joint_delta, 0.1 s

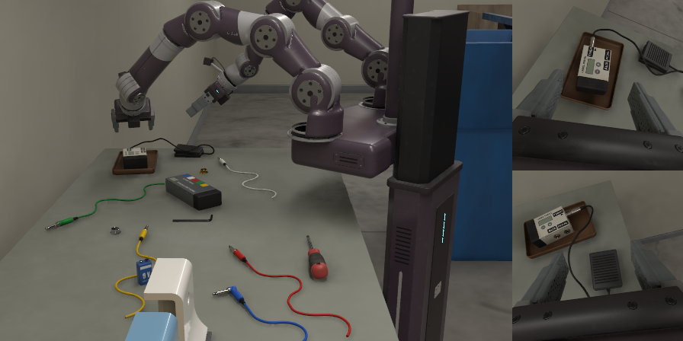R joints -7 55 -15 107 -48 -23 -149, 643 -46 156, 67 39 -63, 50 -87 0, 82. L joints 17 41 26 68 77 43 62, 648 214 154, 57 -52 -63, -67 -74 1, 86. Torso joints 693. Base. Camera -631 1404 577, 55 -77 -31, -82 -58 -1

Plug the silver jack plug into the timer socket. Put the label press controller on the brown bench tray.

done
